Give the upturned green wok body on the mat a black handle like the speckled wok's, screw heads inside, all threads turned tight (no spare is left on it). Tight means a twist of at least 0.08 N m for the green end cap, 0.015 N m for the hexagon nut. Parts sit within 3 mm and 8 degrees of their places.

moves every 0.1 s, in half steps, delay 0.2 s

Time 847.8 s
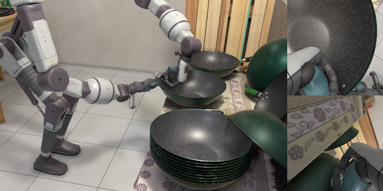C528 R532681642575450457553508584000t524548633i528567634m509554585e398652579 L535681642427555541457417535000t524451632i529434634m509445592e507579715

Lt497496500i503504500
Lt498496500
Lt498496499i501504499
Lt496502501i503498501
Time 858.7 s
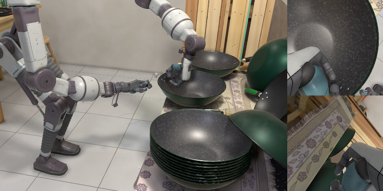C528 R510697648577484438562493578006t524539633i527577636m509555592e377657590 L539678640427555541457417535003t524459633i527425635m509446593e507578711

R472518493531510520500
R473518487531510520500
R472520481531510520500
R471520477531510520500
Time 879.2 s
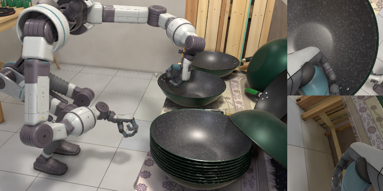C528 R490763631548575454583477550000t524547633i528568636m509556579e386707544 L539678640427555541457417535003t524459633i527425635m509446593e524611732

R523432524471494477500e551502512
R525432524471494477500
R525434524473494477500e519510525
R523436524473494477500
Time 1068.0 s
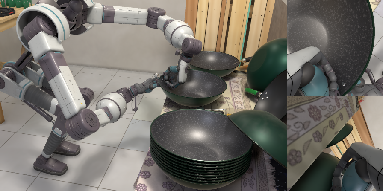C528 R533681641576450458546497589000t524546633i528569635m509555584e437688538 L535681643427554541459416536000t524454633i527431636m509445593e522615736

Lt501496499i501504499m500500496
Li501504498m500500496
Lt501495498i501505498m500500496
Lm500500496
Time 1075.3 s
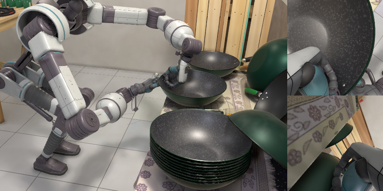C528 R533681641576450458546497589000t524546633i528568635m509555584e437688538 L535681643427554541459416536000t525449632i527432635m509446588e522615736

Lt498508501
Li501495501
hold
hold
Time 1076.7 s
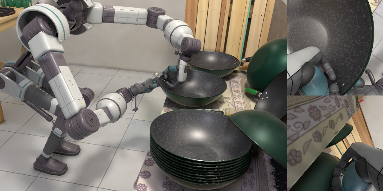C528 R533681641576450458546497589000t524546633i528568635m509555584e437688538 L535681643427556540457418537002t524458633i527425635m509446592e522615737

hold
Lt501498500i500501500
Lt500495500i500504500
Rt501503499
Li500504500
Lt500497500i500504500
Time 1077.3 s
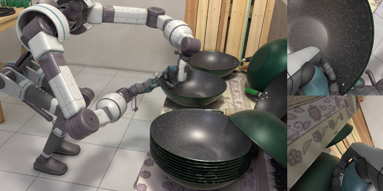C528 R533681641576450458546497589000t524546633i528568635m509555584e437688538 L535681643428556540457418537000t524454633i527428635m509446592e522615737

Lt500502500i500504500
Li500502500
Lt501499499
Lt501496499i501503498m500500497
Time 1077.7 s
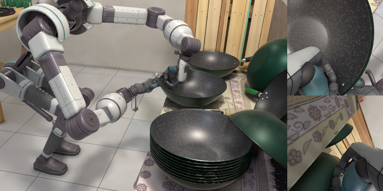C528 R533681641576450458546497589000t524547633i528568635m509555584e437688538 L535681643428556540457418537000t524455633i527431636m509446592e522615737

Lt501494498i501504497m500501496
hold
Li501506497m500500496
Li501506497m500500496
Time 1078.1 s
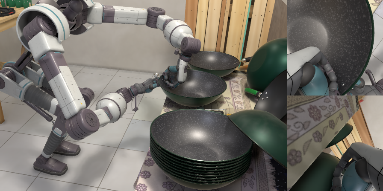C528 R533681641576450458546497589000t524547633i528568635m509555584e437688538 L535681643427556540457418537000t524453633i527430635m509447589e522615737

Lm500500496
Lm500500496
hold
Lm500500496
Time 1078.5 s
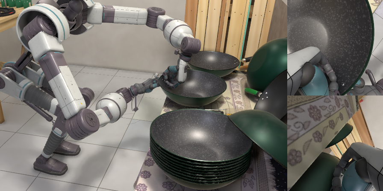C528 R533681641576450458546497589000t524547633i528568635m509555584e437688538 L535681643427556540457418537000t524453633i527431636m509446584e522615737

hold
hold
Lm500499498
hold
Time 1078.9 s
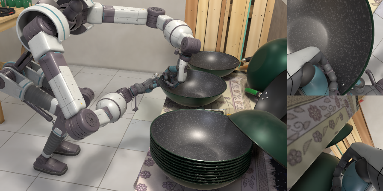C528 R533681641576450458546497589000t524547633i528568635m509555584e437688538 L535681643427556540457418537000t524453633i527431636m509446580e522615737

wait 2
Lt501495498i501505498m500500501
Lt500502500i501498500m500500502
Lt499505500i500495500m500500504
Lt500505500
Lm500500503
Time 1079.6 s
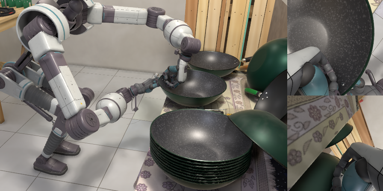C528 R533681641576450458546497589000t524547633i528568635m509555584e437688538 L535681643427556540457418537000t524456633i528428635m509445582e522615737

Lm500500503
Lt501500500i499499500
Lt501498500i500502500m500500502
Lt501493499i500506499
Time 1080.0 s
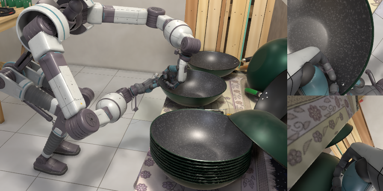C528 R533681641576450458546497589000t524547633i528568635m509555584e437688538 L535681643428556540457418537002t524458633i527426635m509445585e522615737

Lt501490497i501509498m500500501
Lt499491498i501509498m500500501
Lt499493498
Li502507497m500500501
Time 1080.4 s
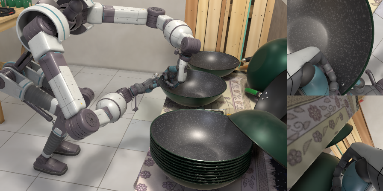C528 R533681641576450458546497589000t524547633i528569635m509555584e437688538 L535681643428556540457418537000t525451631i527431635m509445586e522615737

Lt498497499
Lt498496499i503506497
Lt497496499m500500501
Lt497495499i502507498
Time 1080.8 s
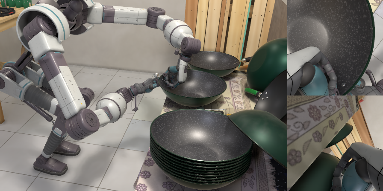C528 R533681641576450458546497589000t524547632i528568635m509555584e437688538 L535681643427556540457418537000t523448631i529432635m509445587e522615737

Lt498495499i502508497
hold
Lt496502502i503502500
Lt493504502i503499500
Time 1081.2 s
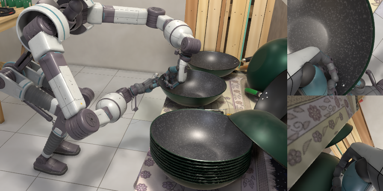C528 R533681642576450458546497589000t524547632i528569635m509555584e437688538 L535682643427556540457418537000t520445631i534435635m509445588e522615737

Lt492506501i503497500
Lt496506501i503496500
Lt502508501i498494500
Lt508509501i493494500
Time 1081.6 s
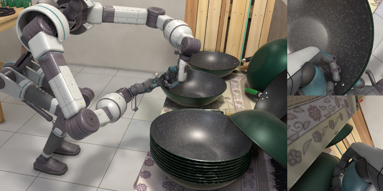C528 R533681641576450458546497589000t524547633i528569635m509555584e437688538 L535681643428556540457418537000t513449632i537433635m509445588e522615737

Lt511508501i490495500
Lt509504501i492498500
Lt505498500i496503499
Lt503492498i500508498
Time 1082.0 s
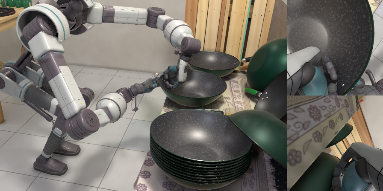C528 R533681641576450458546497589000t524547633i528569635m509555584e437688538 L535681643428556540457418537000t524457633i528427635m509445588e522615737

Lt501490497i501510498
Lt499493498
hold
Lt498497499i502506497
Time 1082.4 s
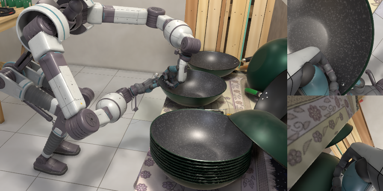C528 R533681641576450458546497589000t524547632i528569635m509555584e437688538 L535681643428556540457418537000t525449631i527432635m509445588e522615737

Lt498496499i503506497
Lt497496499
Lt497495499i503507497
hold
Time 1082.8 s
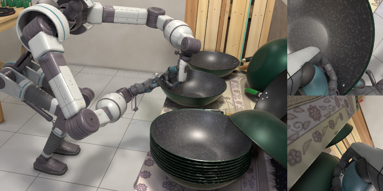C528 R533681641576450458546497589000t524547632i528569635m509555584e437688538 L535681643427556540457418537000t523447631i530433635m509445588e522615737

Lt498495500i501508498
Lt499496499
Lt498499500i500504499
Lt495503501i502500500
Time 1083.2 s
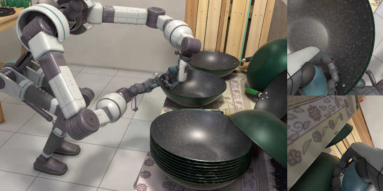C528 R533681642576450458546497589000t524547632i528569635m509555584e437688538 L535681642427556540457418537000t519444631i534436635m509445588e522615737

Lt493506501i504497500
Lt495506501i504496500
Lt499508501i500494501
Lt506508501i495493500
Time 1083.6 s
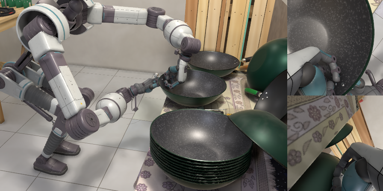C528 R533681641576450458546497589000t524547632i528569635m509555584e437688538 L535681643427556540457418537000t513449632i537434635m509445588e522615737

Lt509508501i491494500
Lt499500500i501500500
Lt500500501i501500501m500500502
Lt503503501i497499500m500500505
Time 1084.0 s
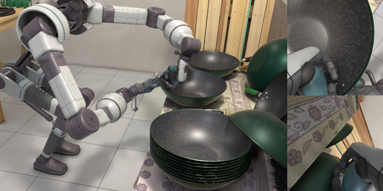C528 R533681641576450458546497589000t524547632i528569635m509555584e437688538 L535681643427556540457418537000t518454632i533427636m509445588e522615737

Lt505505501i493497499
Lt505506501i494497499
Lt504503501
Lt502501500
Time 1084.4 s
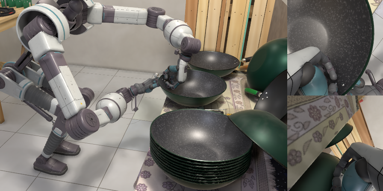C528 R533681641576450458546497589000t524547632i528569635m509555584e437688538 L535681643427556540457418537002t522458633i528426635m509445592e522615737

Li498500500
hold
hold
Li499500501
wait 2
R502498500507496496500
R502498498515490491500
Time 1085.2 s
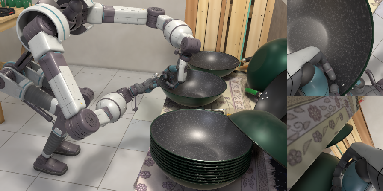C528 R533681641576450458546497589000t524547632i528569635m509555584e437688538 L535681643428556540457418537003t524459633i527425636m509445593e522615737

R502500498516488491500
R502500498516488491500e510494498 Li499500500
R502500500518488490500
R502500500516488491500
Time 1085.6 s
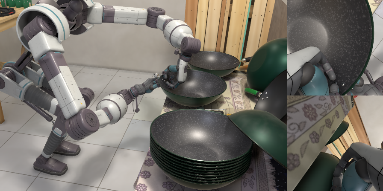C528 R533681641576450458540485590000t524547632i528569635m509555584e437687537 L535681643428556540457418537003t524459633i526425636m509445593e522615737

R502498500509494494500
R502498500504498497500
hold
hold
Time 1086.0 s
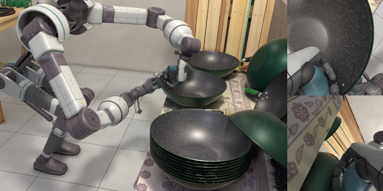C528 R533681641576450458533475591000t524547632i528569635m509555584e438687538 L535681643428556540457418537003t524459633i527425636m509445593e522615737

L498500502507496496500
L498500502513492493500
L498500500515488493500
L500500500515488493500i499499500
